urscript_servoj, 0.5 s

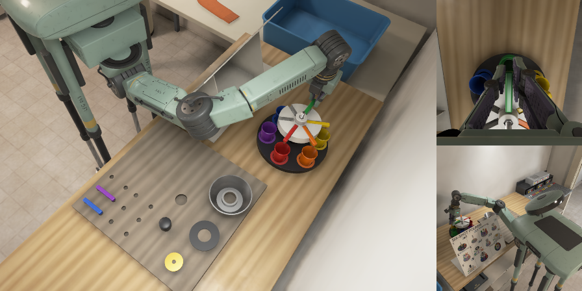R joints 3 108 -76 72 -69 96 -27, 678 396 1033, -5 25 -97, 98 22 0, 11. Torso joints 607. Base. Camera 958 -302 1826, -37 37 -85, 67 74 4
servoj([0.0453, 1.8918, -1.3200, 1.2592, -1.2086, 1.6696, -0.4682])
rq_move(231)
set_torso([0.607])
set_base([0.000, 0.000, 0.0000])

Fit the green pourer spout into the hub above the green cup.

servoj([0.0570, 1.8733, -1.3292, 1.2877, -1.2191, 1.6494, -0.4613])
rq_move(242)
set_base([0.000, 0.000, -0.0001])
